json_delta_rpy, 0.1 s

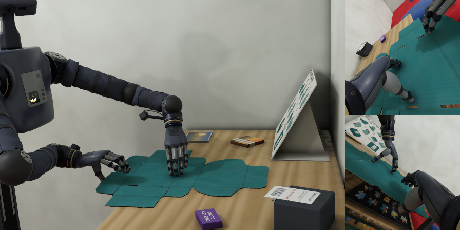R 420 -72 16, 65 4 -76, 76 5 65, 71, tips 15 3 125, 21 89 126, 4 89 125, -12 90 122, -27 91 108. L 576 34 15, 2 -4 -100, -27 96 -4, 96, tips 15 13 123, 21 -104 125, 4 -106 126, -13 -107 122, -28 -104 102. Base. Camera 975 -1390 510, -26 94 -21, 97 25 -6

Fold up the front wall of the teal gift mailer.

{"right": {"position": {"x": 0.9, "y": 1.2, "z": 10.6}, "rotation": {"roll": -0.1, "pitch": 2.0, "yaw": 0.1}, "grip": 0.73}, "left": {"grip": 0.93}}
